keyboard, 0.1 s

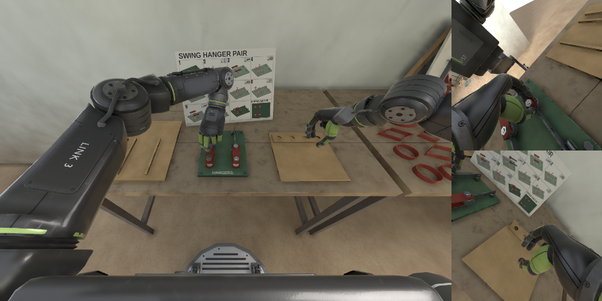R 285 344 336, 1 100 -1, -25 1 97, 24, tips 15 27 124, 24 66 125, 6 66 125, -10 40 66, -21 39 59. L -61 410 377, -1 100 -4, 29 4 96, 23, tips 15 -28 124, 23 -66 126, 6 -66 125, -10 -40 62, -22 -40 55. Base. Head 0 50. Camera 463, 0 77 64, 100 0 0

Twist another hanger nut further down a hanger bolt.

R> x1 L> r1 q7
